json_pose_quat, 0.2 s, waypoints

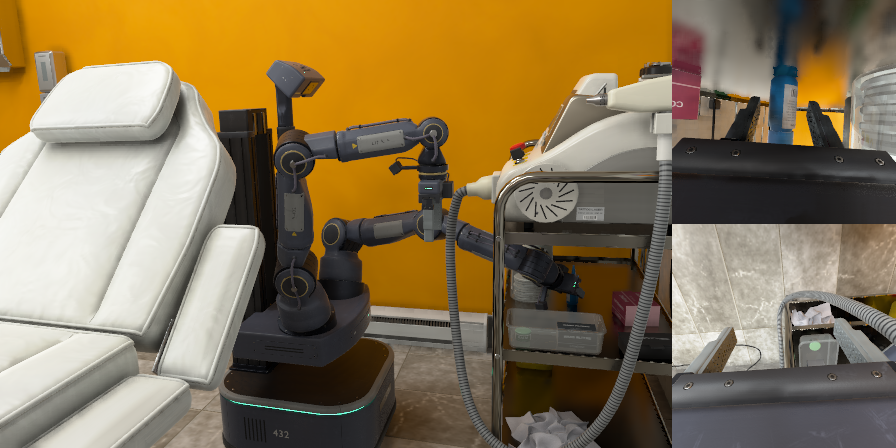R 424 -236 743, 0 0 -100, 0 100 0, 110. L 747 134 489, 43 73 -53, -86 51 1, 52. Camera 632 -1536 1050, -32 93 -21, 95 31 -5
{"right": {"position": [0.424, -0.236, 0.743], "rotation": [0.001, 0.000, -1.000, 0.000], "gripper": 0.110}, "left": {"position": [0.747, 0.134, 0.489], "rotation": [0.418, -0.432, 0.762, 0.241], "gripper": 0.052}}

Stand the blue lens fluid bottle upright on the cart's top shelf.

{"left": {"position": [0.756, 0.147, 0.484], "rotation": [0.421, -0.430, 0.762, 0.240]}}
